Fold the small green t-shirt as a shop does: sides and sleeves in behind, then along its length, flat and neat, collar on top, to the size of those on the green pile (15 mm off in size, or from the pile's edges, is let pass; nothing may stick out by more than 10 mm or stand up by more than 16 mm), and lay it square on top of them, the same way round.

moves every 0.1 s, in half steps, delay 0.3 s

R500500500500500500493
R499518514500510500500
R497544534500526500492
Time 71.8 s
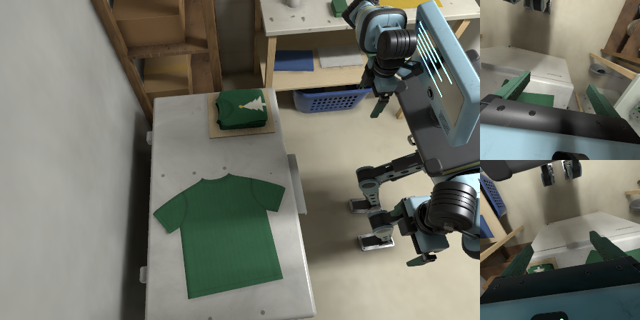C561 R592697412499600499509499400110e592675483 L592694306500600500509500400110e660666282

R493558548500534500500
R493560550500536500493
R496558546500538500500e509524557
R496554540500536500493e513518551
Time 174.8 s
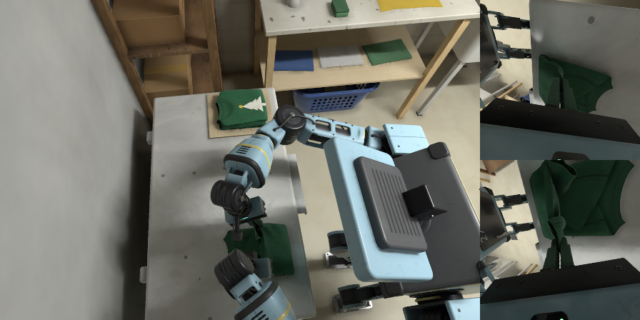C561 R508745330538592491408537484005e530707398 L510745296536592516407537498004e544708234

R472526497501500486500e495508463 L470528499501500486500
R474528498501500488500e497502464 L474528498501500486500
R476528500501500488500 L476528498501500488500
R480528500501500488500 L478530500501500488500
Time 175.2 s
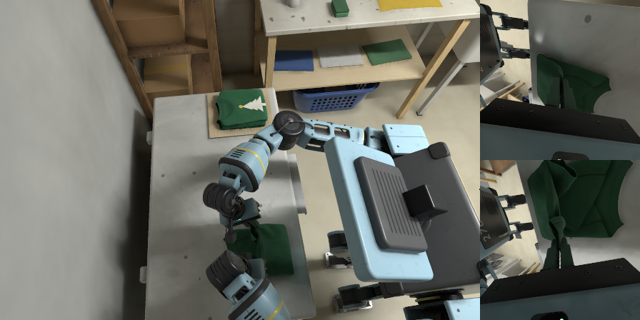C561 R504747329544589492411543484005e528710393 L507747296542590516409542498004e542710239

R482528498501500490500 L482528500501500490500
R486526499501498492500 L486528499499500490500e494510542
R488522501503498492500 L486524499499500490500e497502548
R490518501503500492500 L490518501501500492500e498498542
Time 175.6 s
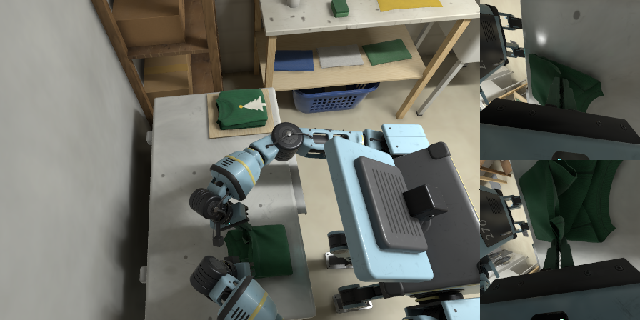C561 R499754329553585493416551485005e527713385 L501754296550585517414551498004e540715248

R494514501501500494500 L492512501501500494500e503496536
R498506500500500496500 L494506499e502496526
hold
hold
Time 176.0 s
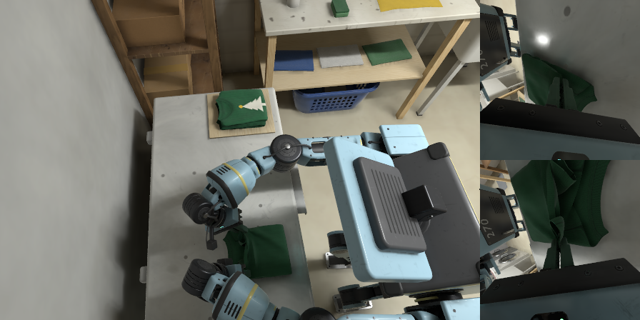C561 R496759329559581494420558485005e527718376 L498759296557580518418558499004e539716259

hold
hold
hold
R494502499500500502500 L496502500500500502500
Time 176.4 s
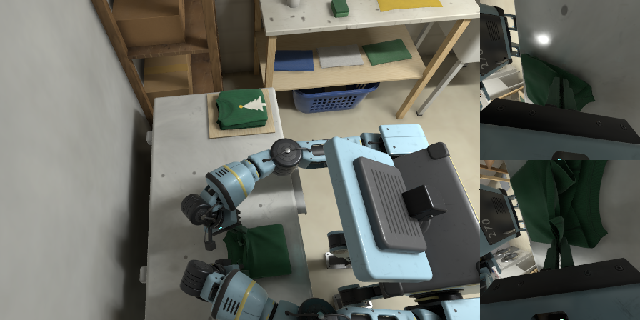C561 R496760329560580494420558485005e527718375 L497759296557580518419558499004e539716261

R488502499500500504500 L492502499500500504500
R488502499500500504500 L488502499500500504500
R488502497500500504500 L488504499500500504500
R488504499500500504500 L490504501500500504500
R490504499500500504500 L490504499500500504500
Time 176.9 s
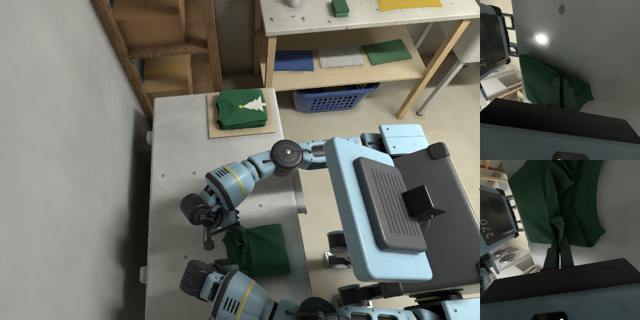C561 R494760329558581494419557485005e527718374 L496760296555581518418557499004e539716261

R494504499 L494504499
hold
R500502500
hold
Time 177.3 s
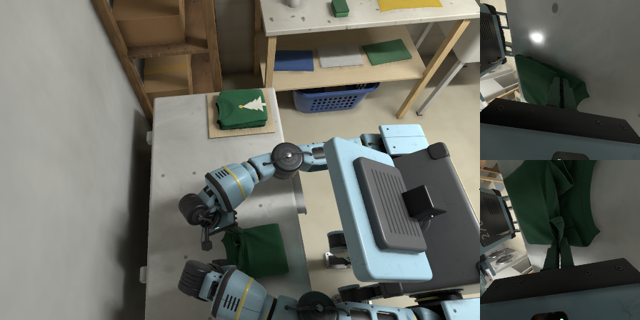C561 R492760329556583493417554485005e528718372 L494761296553583518416554498004e539717264

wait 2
R502500500500500500510 L500500500500500500510
R500498500500500500505 L500500500500500500505
R500498500
hold
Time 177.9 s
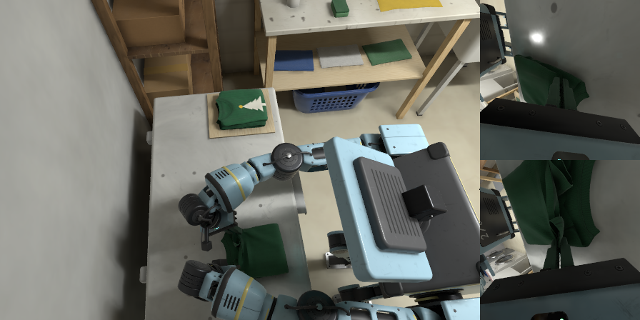C561 R492761329556583493417554485005e528718372 L494761296553583517416554498004e539718265

hold
hold
hold
hold
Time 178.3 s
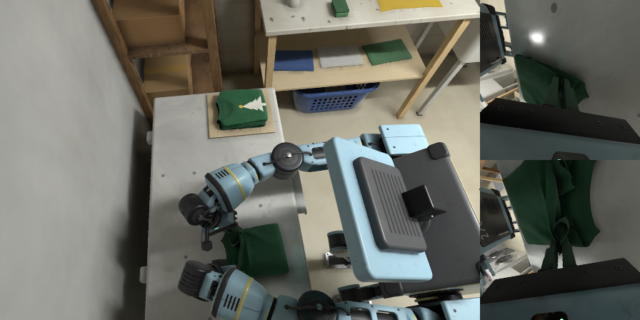C561 R492761329556583493417554485009e528718372 L494761296553583517416554498008e539718265

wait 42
R500498500500500502506 L500498500500500502506
R498496500500500504500 L500496500
R494494499499500506500 L496494500499500506509
R490492499499500510500 L490492499499500510500
R486492499499500514505 L484490498498500516500e502472482
R482492498498500520500 L482490498498500520500
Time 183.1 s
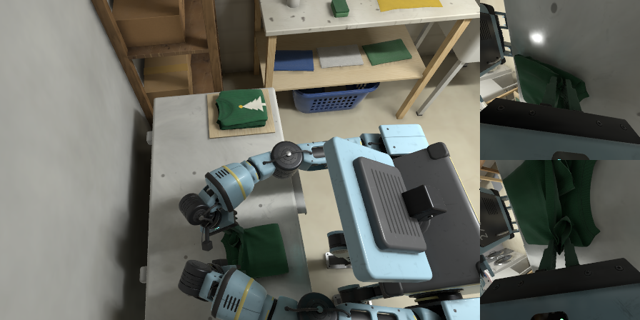C561 R492760328554584493417553485015e528718373 L494760295552583517415553498014e539717264

R478492498498500524500 L478490498498500524504
R474490498498500526500e501472528 L474492498498500526500
R474490498498500526500e504470524 L472488497498500526500
R474486498498500526500 L474486496498500526500
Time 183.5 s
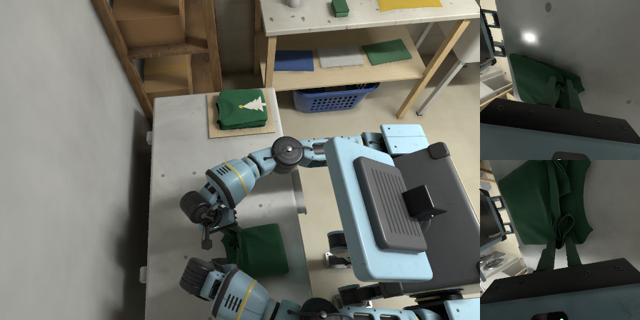C561 R489759328545589493411543484020e528714376 L491758295542589516410543498018e539711259

R476480504497500528500 L477480492497500528500
R480472516495500528500 L484470480497500528500
R492466525496500526500 L496464474497500528500
R505462529498502526500 L510462475500500526500e532446433
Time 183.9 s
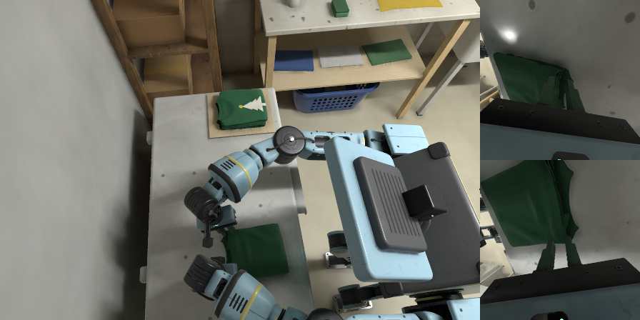C561 R483756328526596491405525483020e528708381 L485756295524596514403525497022e541705253

R510470521498502520500 L516470481500500520500
R507486511499500510500 L509486491
L500498498
hold
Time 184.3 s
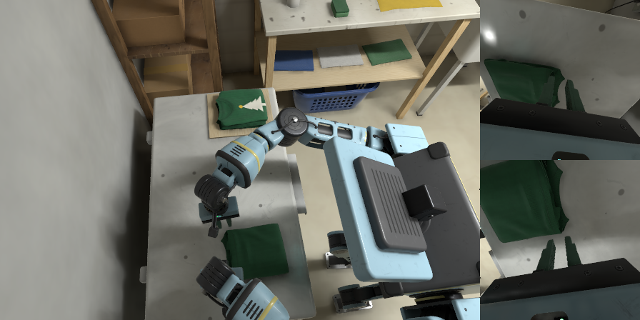C561 R481749332506599489401504483020e531701395 L484749290503599512400504497022e546695240

hold
R512500497504502500500 L515498495497500506506
R520502496508504501500 L525498488495498510509
R525502492512506501500 L532496483493496511500
